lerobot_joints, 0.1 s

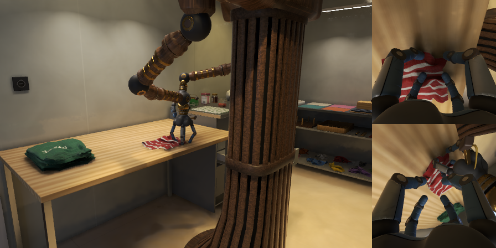R joints 52 71 -102 90 98 -74 -60, 638 -192 969, -22 40 -89, -6 91 42, 59, tips 0 -39 179, 39 0 179, 0 39 179, -39 0 179. L joints 11 56 -104 87 55 -77 126, 527 -120 819, 1 1 -100, -75 -66 -1, 70, tips 0 45 180, 46 -1 179, 0 -45 179, -47 -1 179. Torso joints 496. Base. Camera -684 1067 1319, 69 -69 -22, -71 -71 0
{"right_j1.pos": 51.8, "right_j2.pos": 70.9, "right_j3.pos": -102.1, "right_j4.pos": 90.3, "right_j5.pos": 97.5, "right_j6.pos": -73.5, "right_j7.pos": -60.1, "right_grip.pos": 30, "right_thumb_x.pos": 0.0, "right_thumb_y.pos": -39.3, "right_thumb_z.pos": 179.1, "right_index_x.pos": 39.4, "right_index_y.pos": 0.1, "right_index_z.pos": 178.9, "right_middle_x.pos": 0.0, "right_middle_y.pos": 39.4, "right_middle_z.pos": 179.2, "right_ring_x.pos": -39.4, "right_ring_y.pos": 0.1, "right_ring_z.pos": 178.7, "left_j1.pos": 11.2, "left_j2.pos": 56.3, "left_j3.pos": -103.6, "left_j4.pos": 87.5, "left_j5.pos": 55.4, "left_j6.pos": -77.4, "left_j7.pos": 125.5, "left_grip.pos": 36, "left_thumb_x.pos": 0.0, "left_thumb_y.pos": 44.6, "left_thumb_z.pos": 179.5, "left_index_x.pos": 45.7, "left_index_y.pos": -1.0, "left_index_z.pos": 178.7, "left_middle_x.pos": -0.3, "left_middle_y.pos": -44.9, "left_middle_z.pos": 178.7, "left_ring_x.pos": -46.8, "left_ring_y.pos": -0.8, "left_ring_z.pos": 179.1, "t1.pos": 496.2, "forward.pos": 0.0, "left.pos": 0.0, "turn_left.pos": 0.0}

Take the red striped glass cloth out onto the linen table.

{"right_j1.pos": 51.7, "right_j2.pos": 70.9, "right_j3.pos": -102.1, "right_j4.pos": 90.3, "right_j5.pos": 97.6, "right_j6.pos": -73.5, "right_j7.pos": -60.1, "right_grip.pos": 30, "right_thumb_x.pos": 0.0, "right_thumb_y.pos": -38.9, "right_thumb_z.pos": 179.1, "right_index_x.pos": 38.9, "right_index_y.pos": 0.1, "right_index_z.pos": 178.8, "right_middle_x.pos": 0.0, "right_middle_y.pos": 38.8, "right_middle_z.pos": 179.1, "right_ring_x.pos": -38.8, "right_ring_y.pos": 0.1, "right_ring_z.pos": 178.7, "left_j1.pos": 10.8, "left_j2.pos": 56.1, "left_j3.pos": -103.5, "left_j4.pos": 87.1, "left_j5.pos": 55.5, "left_j6.pos": -77.3, "left_j7.pos": 125.4, "left_grip.pos": 39, "left_thumb_x.pos": 0.0, "left_thumb_y.pos": 43.7, "left_thumb_z.pos": 178.5, "left_index_x.pos": 53.7, "left_index_y.pos": 1.0, "left_index_z.pos": 179.7, "left_middle_x.pos": 0.8, "left_middle_y.pos": -52.9, "left_middle_z.pos": 180.1, "left_ring_x.pos": -50.8, "left_ring_y.pos": 1.2, "left_ring_z.pos": 179.1, "t1.pos": 496.0, "forward.pos": 0.1, "left.pos": 0.0, "turn_left.pos": 0.0}
